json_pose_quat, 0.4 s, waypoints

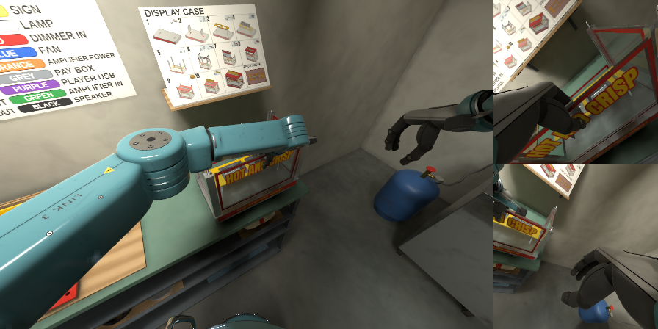R 439 -360 371, 0 0 -100, 100 0 0, 36, tips 15 21 124, 21 72 125, 4 72 126. L 553 -54 219, 1 3 -100, -84 -54 -2, 1, tips 15 -38 125, 20 -53 126, 4 -54 125. Base. Head 0 45. Camera 120 0 644, 71 0 -70, 0 -100 0
{"right": {"position": [0.439, -0.360, 0.371], "rotation": [0.001, -0.707, -0.708, -0.001], "gripper": 0.036, "thumb": [0.015, 0.021, 0.124], "index": [0.021, 0.072, 0.125], "middle": [0.004, 0.072, 0.126]}, "left": {"position": [0.553, -0.054, 0.219], "rotation": [0.014, -0.876, 0.482, 0.001], "gripper": 0.001, "thumb": [0.015, -0.038, 0.125], "index": [0.020, -0.053, 0.126], "middle": [0.004, -0.054, 0.125]}, "base": [0.000, 0.000, 0.000], "head": [0.001, 0.780]}

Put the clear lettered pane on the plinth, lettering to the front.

{"right": {"position": [0.439, -0.361, 0.371], "index": [0.021, 0.071, 0.125]}, "left": {"gripper": 0.011, "thumb": [0.015, -0.032, 0.125], "index": [0.020, -0.061, 0.125], "middle": [0.004, -0.062, 0.125]}, "head": [0.003, 0.779]}
